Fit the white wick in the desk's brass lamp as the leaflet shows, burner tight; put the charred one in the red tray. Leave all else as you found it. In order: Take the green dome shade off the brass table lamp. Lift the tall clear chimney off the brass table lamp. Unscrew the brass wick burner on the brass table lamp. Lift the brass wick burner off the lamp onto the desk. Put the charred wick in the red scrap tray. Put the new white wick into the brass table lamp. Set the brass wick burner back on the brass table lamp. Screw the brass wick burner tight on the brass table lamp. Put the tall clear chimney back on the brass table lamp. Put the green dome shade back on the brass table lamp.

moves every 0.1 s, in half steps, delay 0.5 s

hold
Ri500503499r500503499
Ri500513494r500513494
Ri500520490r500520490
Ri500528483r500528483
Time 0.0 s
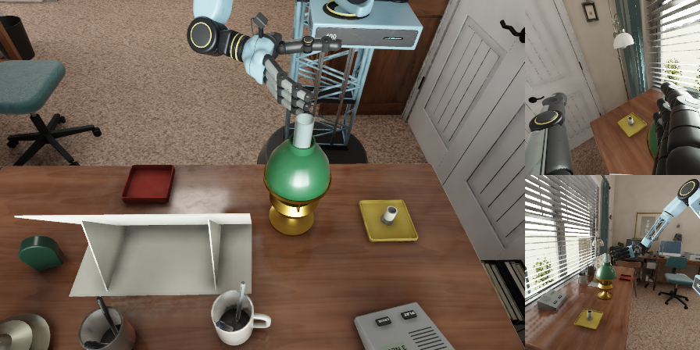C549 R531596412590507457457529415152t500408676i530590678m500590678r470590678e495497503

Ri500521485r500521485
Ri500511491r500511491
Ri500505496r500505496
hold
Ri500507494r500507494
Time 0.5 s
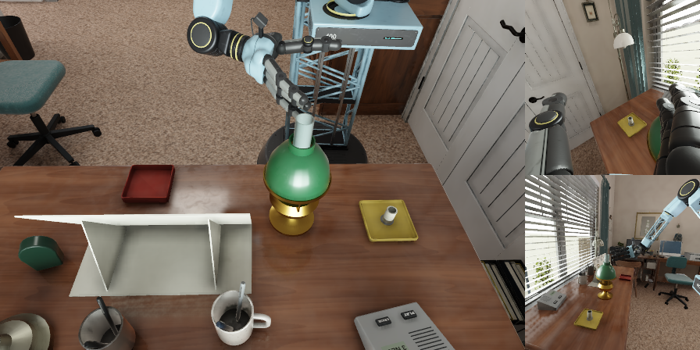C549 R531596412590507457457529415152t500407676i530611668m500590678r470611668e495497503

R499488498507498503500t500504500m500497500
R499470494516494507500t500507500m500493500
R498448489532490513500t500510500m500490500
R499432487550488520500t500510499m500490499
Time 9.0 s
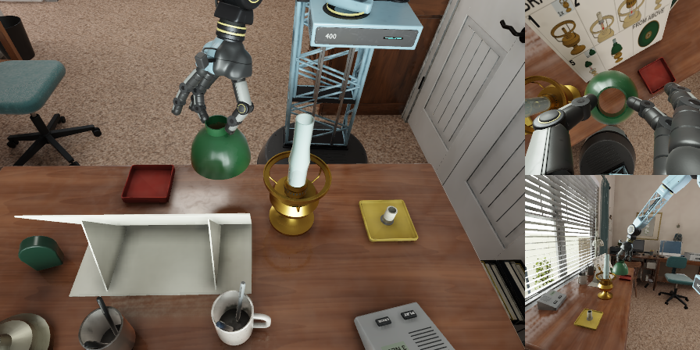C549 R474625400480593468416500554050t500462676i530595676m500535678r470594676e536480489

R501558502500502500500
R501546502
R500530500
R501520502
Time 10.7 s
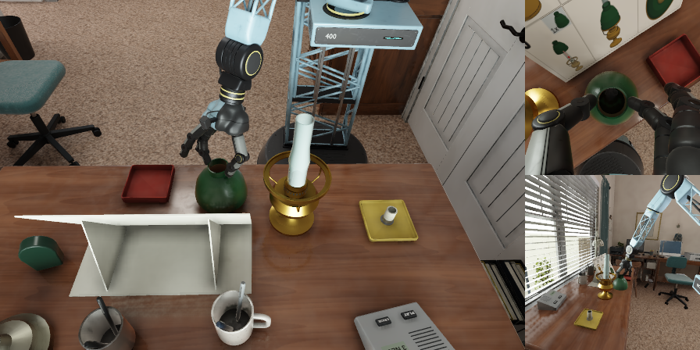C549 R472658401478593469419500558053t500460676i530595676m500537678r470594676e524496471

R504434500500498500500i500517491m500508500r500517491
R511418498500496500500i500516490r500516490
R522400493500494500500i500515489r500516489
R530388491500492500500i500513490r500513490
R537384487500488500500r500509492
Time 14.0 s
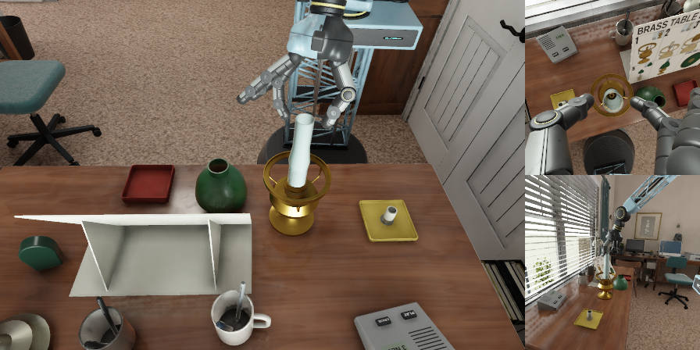C549 R522602379488593464405500530059t500457676i530624657m500540678r470620661e557472495

Rt500497501i500503497r500502498
Rt500503501i500504497m500495501
Rt500508500m500490500
Rt500511500m500488500
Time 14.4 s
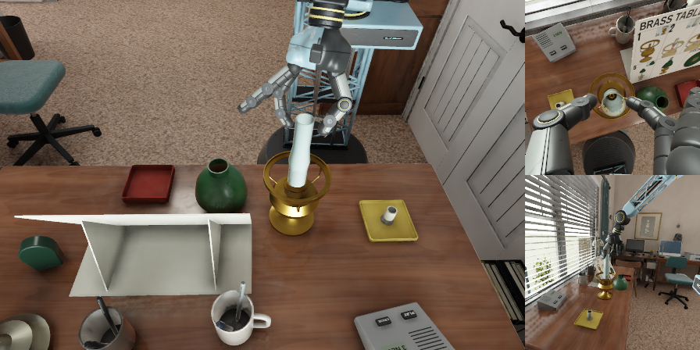C549 R522604379488592464405500530047t500462675i530623659m500533677r470623659e556473494

Rt500512500m500494500
Rt500505500m500495500
Rt500500499m500498500
Rt500503499i500498502m500490497r500501499
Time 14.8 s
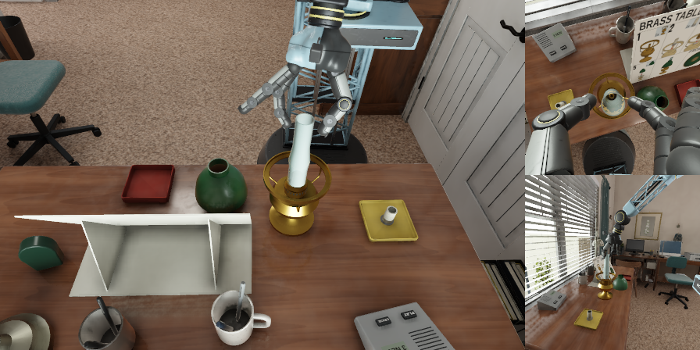C549 R522604379488592464405500530046t500463676i530623658m500533678r470622659e556473494

Rt500508498i500494505m500484495r500497502
Rt500511497i500493506m500482494r500493506
Ri500492506r500492506
R500490500t500513496i500492506m500483494r500494504
R500476500i500492506r500495503
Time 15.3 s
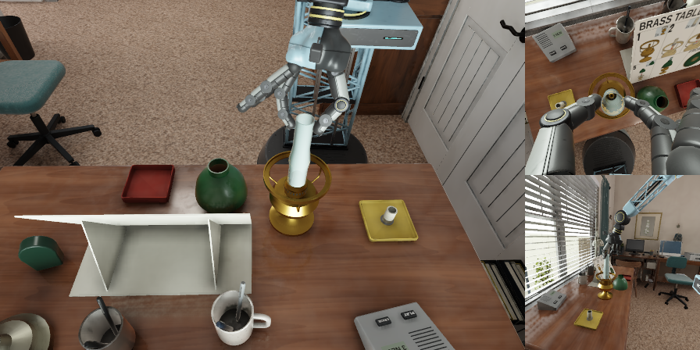C549 R522604379488592464405500530033t500470676i530624657m500527678r470622660e556473494

R500456500i500492505r500493504
R501442502i500492505m500482494r500492505
R505432490t500512497i500492505r500492505
R512428469500498500500i500492505r500493504e500496512
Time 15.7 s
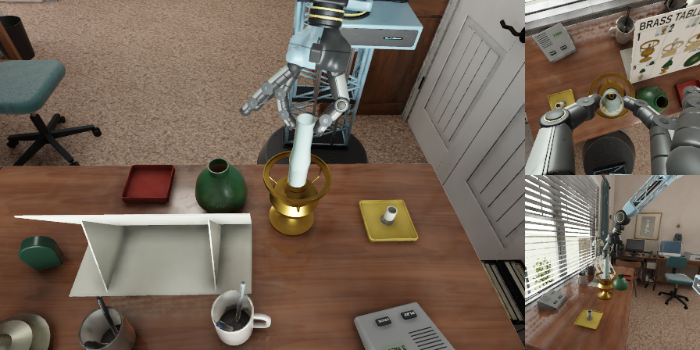C549 R522604379488592464405500530031t500470676i530615665m500525678r470612668e556472494

R522440441502496499500
R533466416502494499500
R542498401500494500500
R544524397498494501500
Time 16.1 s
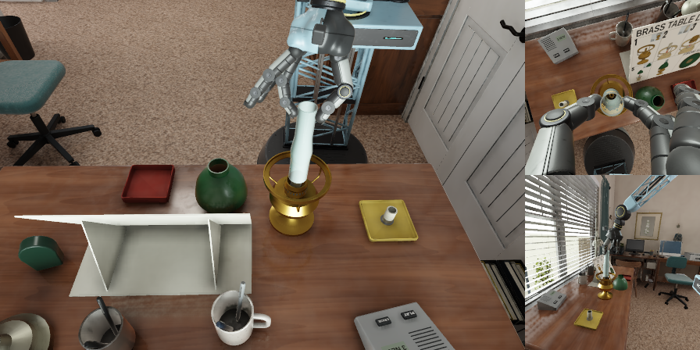C549 R522593379488592463405500530031t500471676i530605671m500525678r470603673e558470499

R541544406498492501500
R536562414497492499500
R531578424497492499500
R528590435497492499500
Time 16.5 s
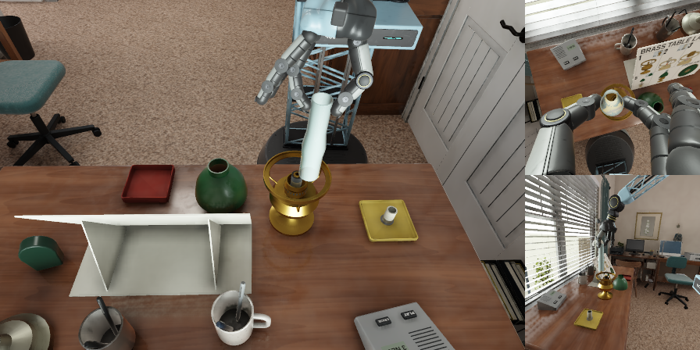C549 R528586364490593464404500527031t500471676i530600675m500525678r470599675e557474491

R524598447498492501500
R520604460498494501500
R516606469498494501500e487550442
R511608479497496499500e483548447
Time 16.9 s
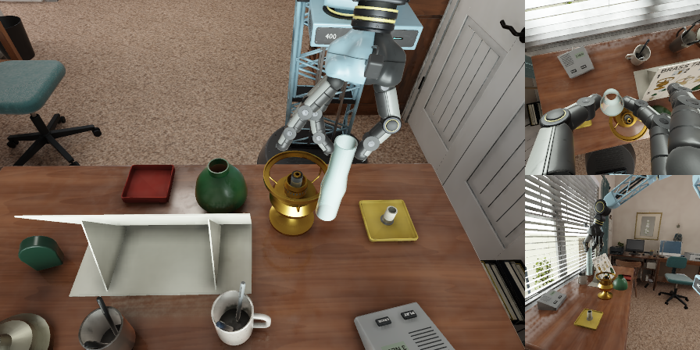C549 R536597346492593464402500522031t500471676i530600675m500525678r470599675e557483474

R504600488499496498500e488544454
R504586495e494536464
R502566499498498501500
R500552500
